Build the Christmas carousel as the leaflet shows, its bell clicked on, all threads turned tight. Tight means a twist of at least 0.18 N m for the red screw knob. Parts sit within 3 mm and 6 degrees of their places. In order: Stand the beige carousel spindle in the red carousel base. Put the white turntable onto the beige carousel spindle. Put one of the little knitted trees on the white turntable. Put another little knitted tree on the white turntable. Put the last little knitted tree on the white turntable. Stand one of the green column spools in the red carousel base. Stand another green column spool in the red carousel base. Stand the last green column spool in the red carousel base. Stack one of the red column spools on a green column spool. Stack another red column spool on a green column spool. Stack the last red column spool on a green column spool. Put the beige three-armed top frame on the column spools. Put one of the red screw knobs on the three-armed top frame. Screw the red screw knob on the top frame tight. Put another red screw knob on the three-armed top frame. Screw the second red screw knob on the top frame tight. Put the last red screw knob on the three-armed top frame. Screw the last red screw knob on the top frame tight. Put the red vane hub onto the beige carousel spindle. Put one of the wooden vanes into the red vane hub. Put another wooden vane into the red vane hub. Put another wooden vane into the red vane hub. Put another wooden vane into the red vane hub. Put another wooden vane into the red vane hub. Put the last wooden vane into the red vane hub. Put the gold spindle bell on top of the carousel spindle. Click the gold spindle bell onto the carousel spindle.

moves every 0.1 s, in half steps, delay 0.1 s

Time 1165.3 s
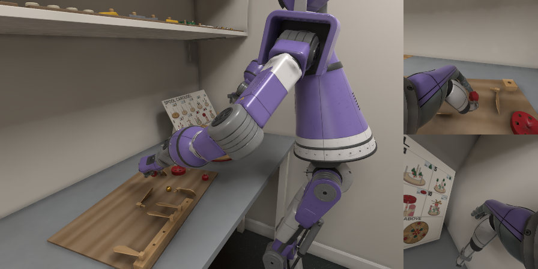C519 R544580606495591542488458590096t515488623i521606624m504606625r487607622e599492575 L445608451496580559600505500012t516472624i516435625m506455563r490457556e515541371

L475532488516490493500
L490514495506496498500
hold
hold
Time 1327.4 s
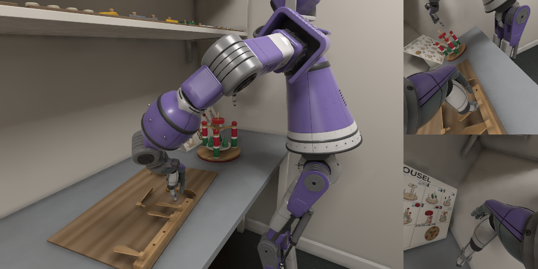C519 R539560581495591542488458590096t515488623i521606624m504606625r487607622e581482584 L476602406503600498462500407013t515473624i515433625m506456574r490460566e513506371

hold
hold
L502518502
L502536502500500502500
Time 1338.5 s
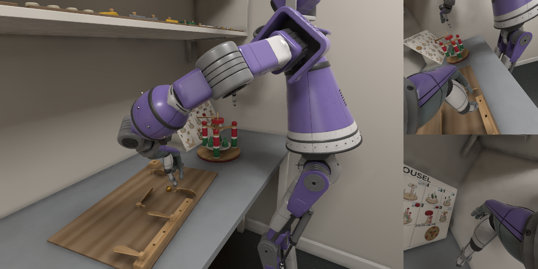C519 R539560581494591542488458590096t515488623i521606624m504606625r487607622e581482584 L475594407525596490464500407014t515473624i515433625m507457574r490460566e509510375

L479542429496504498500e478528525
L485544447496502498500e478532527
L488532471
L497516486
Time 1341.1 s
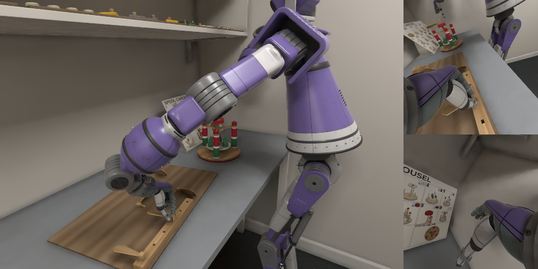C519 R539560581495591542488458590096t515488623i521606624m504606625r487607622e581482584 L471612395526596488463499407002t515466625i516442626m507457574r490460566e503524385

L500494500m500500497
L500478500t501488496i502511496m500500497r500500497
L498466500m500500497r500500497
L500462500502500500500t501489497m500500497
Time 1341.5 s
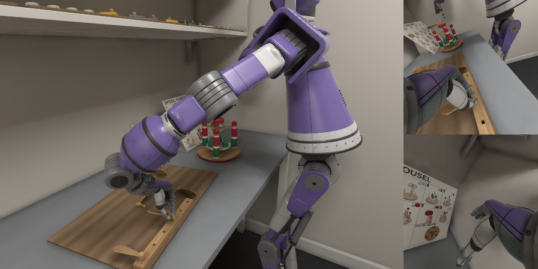C519 R539560581495591542488458590096t515488623i521606624m504606625r487607622e581482584 L471609395526596488463498407000t515465624i516443625m507456570r490460562e504520382

L503462508502498500500m500500497r500500497
L508458524500494500500
L515456547500490500500m500500497r500499497
L522454569500486500500
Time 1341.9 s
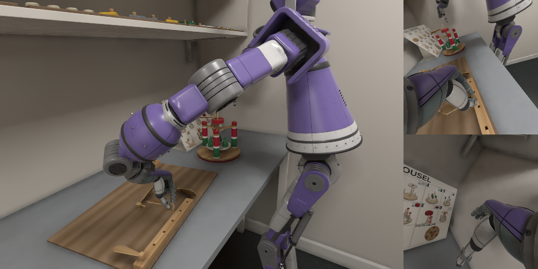C519 R539560581495591542488458590096t515488623i521606624m504606625r487607622e581482584 L472600399526596489465499406000t515465624i516443625m507456567r490460559e508513377

L529454584502480500500m500500497r500499498
L532454594502476500500
L530458594502474500500
L532460598502470500500m500499499r500498499
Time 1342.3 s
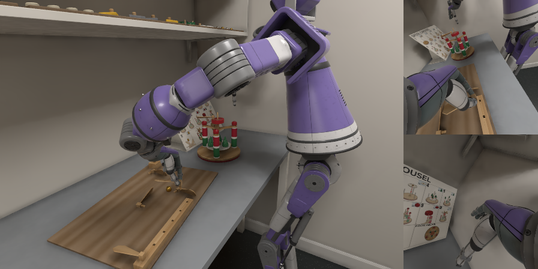C519 R539560581495591542488458590096t515488623i521606624m504606625r487607622e581482584 L478590418527596493480498402000t515465624i516443625m507456564r490458556e512504371

L532464596502470500500
L532466596502468500500
L532464600502466500500
L530466598502466500500
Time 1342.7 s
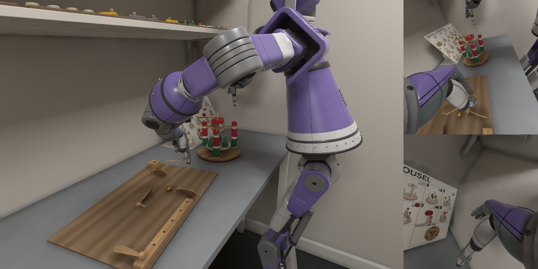C519 R539560581495591542488458590096t515488623i521606624m504606625r487607622e581482584 L485582439528596499503498400001t515465624i516443625m507455563r490456555e515501370

L532470598500466500500
L532470600500464502500
L534470600502464502500
L534470600502466500500
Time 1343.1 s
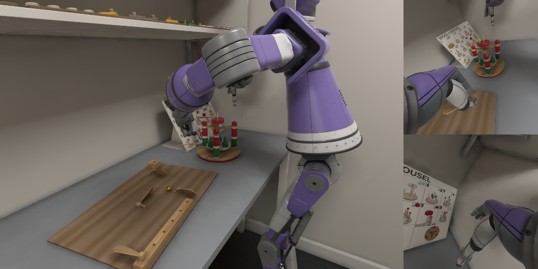C519 R539560581495591542488458590096t515488623i521606624m504606625r487607622e581482584 L492575461526596506529498404001t515465624i516443625m507455563r490456555e512504372

L532472600502466500500t502489497e459538543
L532474600500466500500
L532474600500466502500
L532478600502468502500
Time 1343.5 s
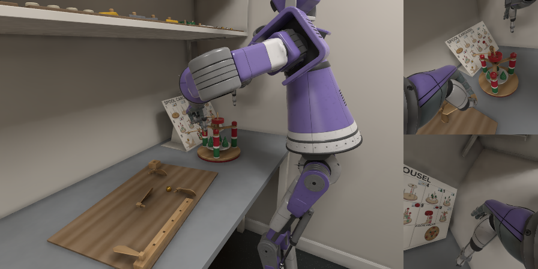C519 R539560581495591542488458590096t515488623i521606624m504606625r487607622e581482584 L499569484524596512551498414001t515465624i516443625m507455563r490456555e501515384

L530476600502470502500
L533478602500470502500
L532484600500474502500
L532490600502478500500e477542638
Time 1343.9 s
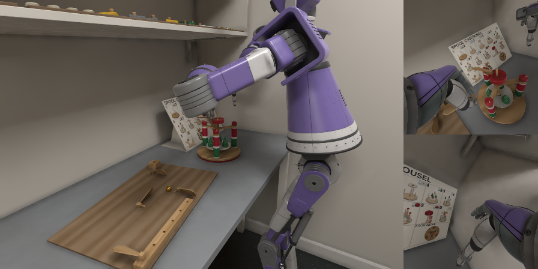C519 R539560581495591542488458590096t515488623i521606624m504606625r487607622e581482584 L506564506519597518569500428001t515465624i516443625m507455563r490456555e491529411

L530500586500482500500
L522512567500488502500
L515514543500492502500
L505508516
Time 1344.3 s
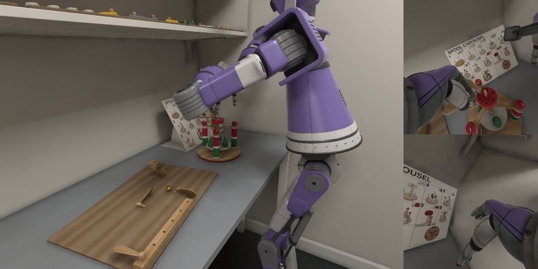C519 R539560581495591542488458590096t515488623i521606624m504606625r487607622e581482584 L511565524516597520577500436001t515465624i516443625m507455563r490456555e490535432

hold
hold
hold
L496506502496496496500
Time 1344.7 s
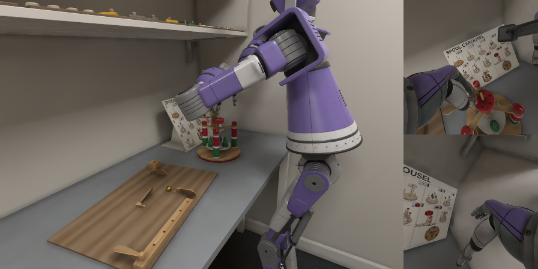C519 R539560581495591542488458590096t515488623i521606624m504606625r487607622e581482584 L512565525516597520578500437001t515465624i516443625m507455563r490456555e490535432

L492510505492492493500
L494510502494494494500t503489496i501510497
L498508500
L500508498
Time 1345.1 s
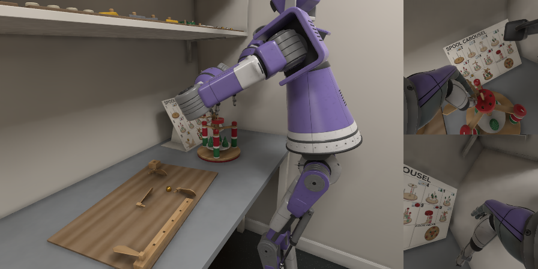C519 R539560581495591542488458590096t515488623i521606624m504606625r487607622e581482584 L511567525519597517580495440001t516464624i516442625m507455563r490456555e491535434

L500508500
Lt500490497i502512496
hold
hold
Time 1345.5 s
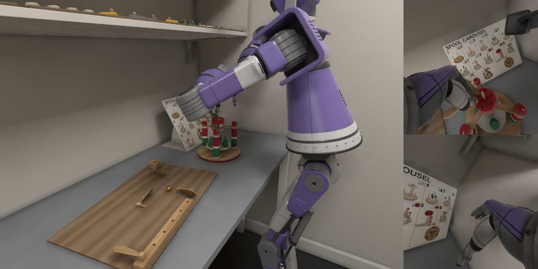C519 R539560581495591542488458590096t515488623i521606624m504606625r487607622e581482584 L511568525519597517580495440000t517464624i516442626m507455563r490456555e491536434

L500496500
L500492500
L500492500
hold
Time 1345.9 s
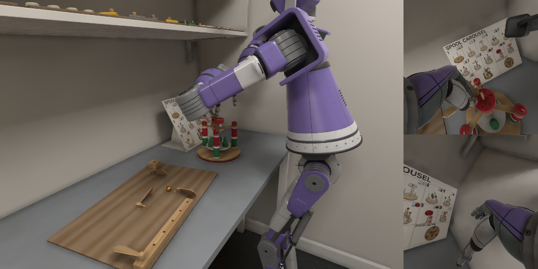C519 R539560581495591542488458590096t515488623i521606624m504606625r487607622e581482584 L510567525519597517580495440000t517464624i516442626m507455563r490456555e491535434

hold
hold
L500500498506512508500
L500502496515522511500
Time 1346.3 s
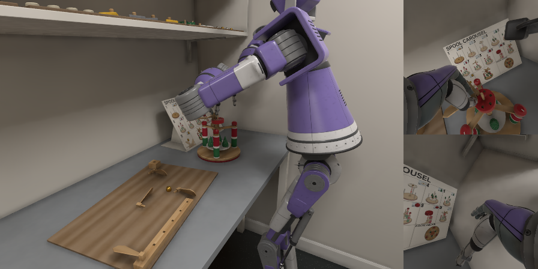C519 R539560581495591542488458590096t515488623i521606624m504606625r487607622e581482584 L510567525517597518578498437000t517464624i516442626m507455563r490456555e491535432

L500504496510516507500t499490497
L500506498
L500508502
L500508502
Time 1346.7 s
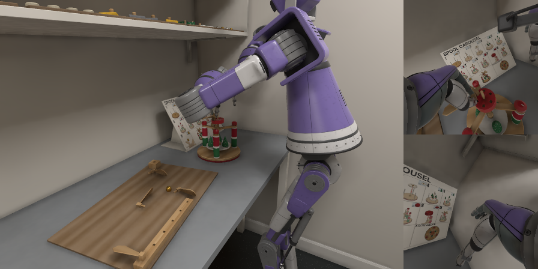C519 R539560581494591542488458590096t515488623i521606624m504606625r487607622e581482584 L510568525515596522573504432000t515464624i516442626m507455563r490456555e491536429

L500506500
hold
L500506498500500500500
hold
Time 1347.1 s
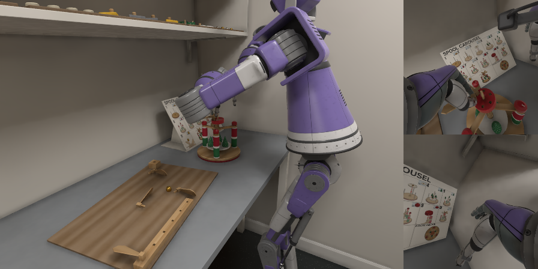C519 R539560581495591542488458590096t515488623i521606624m504606625r487607622e581482584 L510568525515596522573504432000t515464624i516442626m507455563r490456555e491536428

L500504500
L500498500
L500494500
L500494500
hold
